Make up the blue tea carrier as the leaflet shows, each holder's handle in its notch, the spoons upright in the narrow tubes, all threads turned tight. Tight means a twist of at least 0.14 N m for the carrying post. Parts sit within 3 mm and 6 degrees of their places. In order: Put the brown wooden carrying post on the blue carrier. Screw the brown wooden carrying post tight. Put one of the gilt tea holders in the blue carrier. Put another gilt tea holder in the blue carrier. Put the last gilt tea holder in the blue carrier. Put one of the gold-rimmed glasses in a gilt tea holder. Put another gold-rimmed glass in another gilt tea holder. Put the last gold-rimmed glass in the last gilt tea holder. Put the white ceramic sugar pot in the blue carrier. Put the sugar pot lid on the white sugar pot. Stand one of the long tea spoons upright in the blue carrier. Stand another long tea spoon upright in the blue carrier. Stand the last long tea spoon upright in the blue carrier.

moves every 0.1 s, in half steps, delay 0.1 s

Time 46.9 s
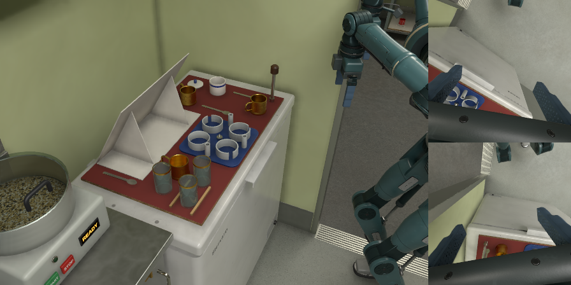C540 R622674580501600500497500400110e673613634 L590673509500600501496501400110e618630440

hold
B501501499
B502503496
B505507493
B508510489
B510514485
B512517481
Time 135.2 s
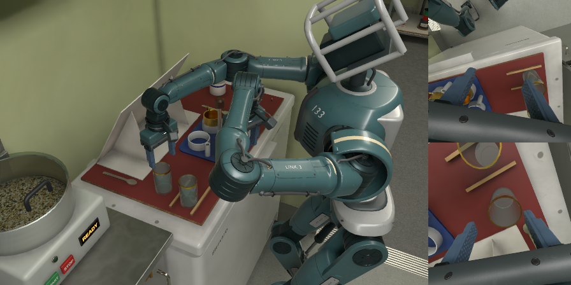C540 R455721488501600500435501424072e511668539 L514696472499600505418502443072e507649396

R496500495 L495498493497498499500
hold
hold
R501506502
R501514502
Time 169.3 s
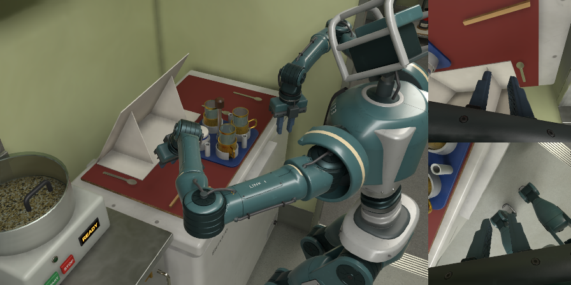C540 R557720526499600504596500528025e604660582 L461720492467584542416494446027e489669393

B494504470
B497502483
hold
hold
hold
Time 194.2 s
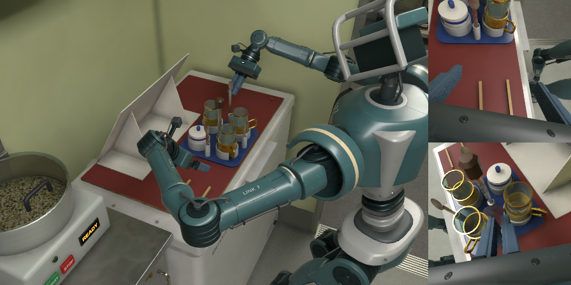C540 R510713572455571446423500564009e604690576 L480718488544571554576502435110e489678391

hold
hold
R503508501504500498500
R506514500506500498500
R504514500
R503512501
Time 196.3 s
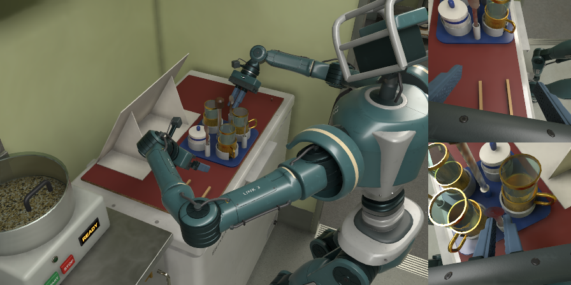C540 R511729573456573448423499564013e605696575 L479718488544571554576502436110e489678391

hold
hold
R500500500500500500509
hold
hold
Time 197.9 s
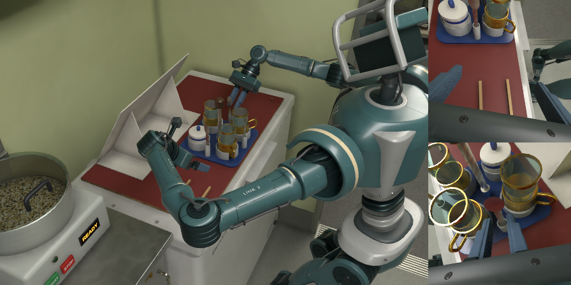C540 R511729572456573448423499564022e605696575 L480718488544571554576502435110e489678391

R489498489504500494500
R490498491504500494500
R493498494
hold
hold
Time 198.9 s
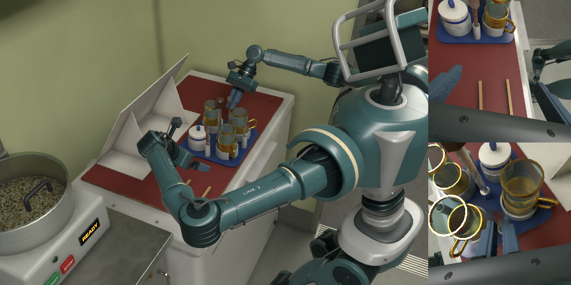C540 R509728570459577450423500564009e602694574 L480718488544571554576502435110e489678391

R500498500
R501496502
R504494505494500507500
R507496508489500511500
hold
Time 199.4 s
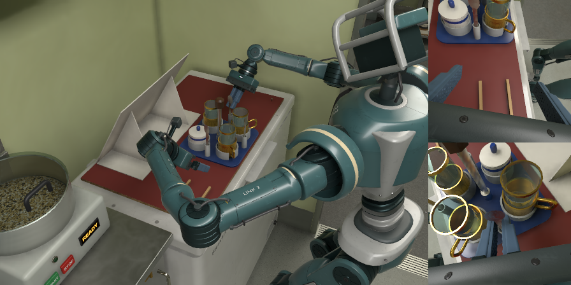C540 R510728571456573447423500564009e604695574 L479718488544571554576502435110e489678391

hold
L500500500
hold
hold
R500502500498500501500
R499504498
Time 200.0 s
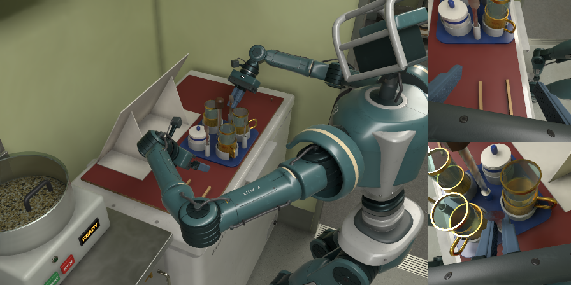C540 R510728572456572447423500564009e604696574 L480718488544571554576502436110e489678391

hold
R500502500
hold
R500502500500500500510
R500500500500500500504
hold
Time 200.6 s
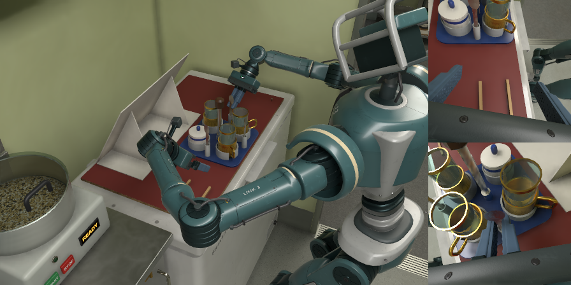C540 R510728571456572446423500564014e604696574 L480718488544571554576502435110e489678391

hold
R500500500
hold
R500500500500500500509
hold
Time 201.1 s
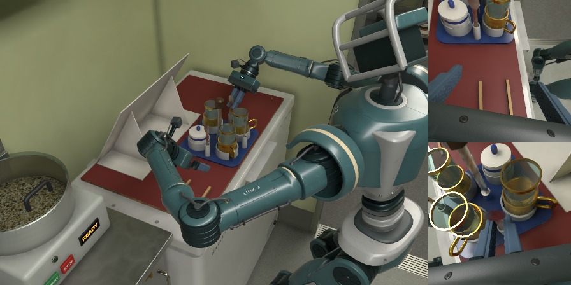C540 R510728571456572446423500564013e604696574 L480718488544571554576502435110e489678391

hold
hold
hold
hold
hold
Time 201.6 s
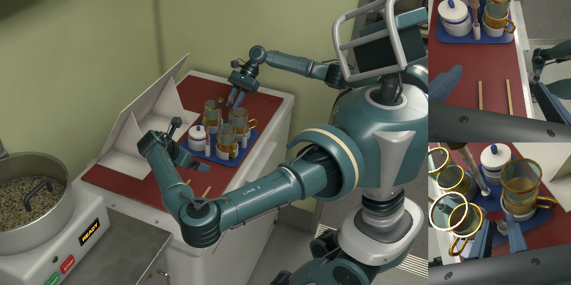C540 R510728571456572446423500563022e604696574 L480718488544571554576502435110e489678391

hold
hold
R505496507502500499500
R512490513504500500500
R516476519
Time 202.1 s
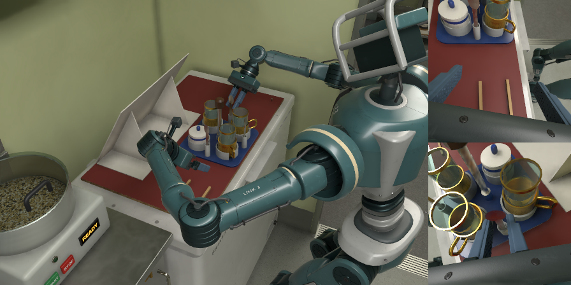C540 R511727573456572447423499563022e605696575 L480718488544571554576502435110e489678391

R517462521502500499540
R518444523500500500540
R520432522500500500540
R522420523500500500540
R521412524500500500540
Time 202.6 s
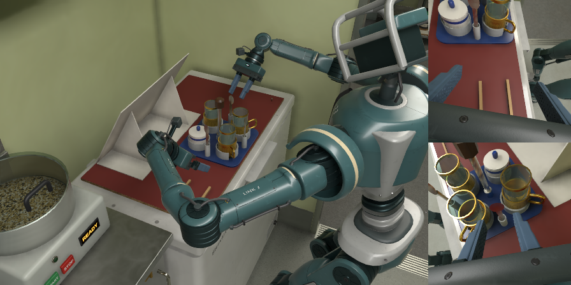C540 R516712579455573448423498564055e608689578 L480718488544571554576502435110e489678391

R521412524500500500540e505448513
R521418524499500498540
R516438517500500500537
R508460510
R502482506
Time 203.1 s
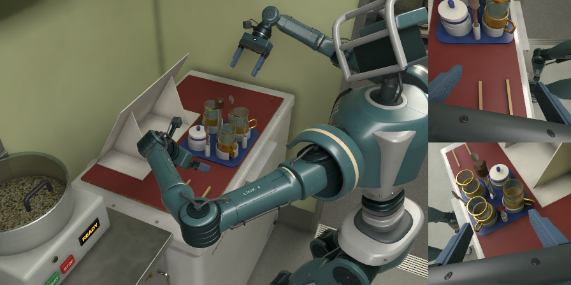C540 R520694583455573448423498564095e609679580 L480718488544571554576502435110e489678391

hold
hold
hold
hold
hold
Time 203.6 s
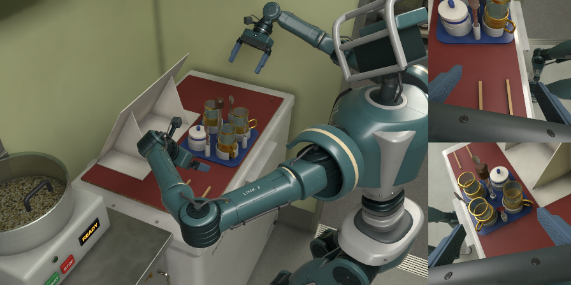C540 R520693584455573448423498564110e609678580 L480718488544571554576502435110e489678391

hold
hold
hold
hold
hold
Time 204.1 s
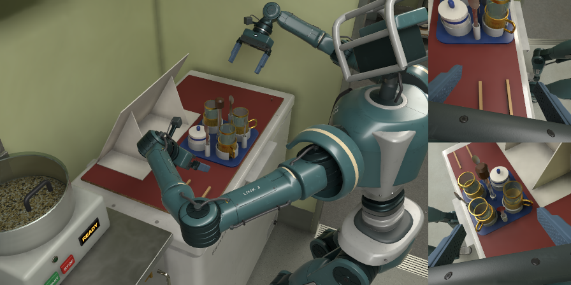C540 R520693584455573448423498564110e609678580 L480718488544571554576502435110e489678391

done
